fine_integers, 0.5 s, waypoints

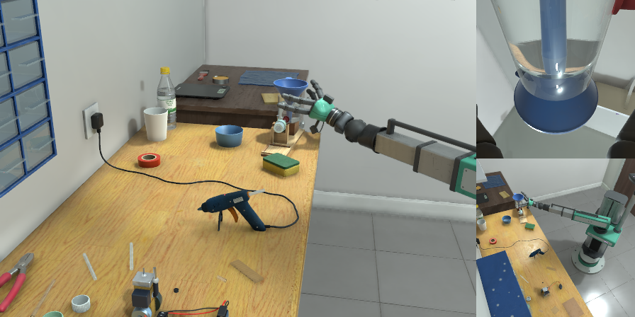R 375 -871 155, 54 -75 38, 82 58 -1, 126, tips 18 -101 127, 18 102 129, -18 102 129, -18 -102 129. Camera 1182 676 644, -34 -86 -39, -93 36 1
37464,-87103,15475,5587,10898,-8410,12610,1834,-10093,12720,1842,10227,12902,-1842,10195,12877,-1842,-10205,12870

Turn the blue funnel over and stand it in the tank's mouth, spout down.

32663,-80468,16911,5279,10332,-8541,12606,1835,-10107,12705,1842,10257,12876,-1842,10284,12859,-1842,-10270,12867
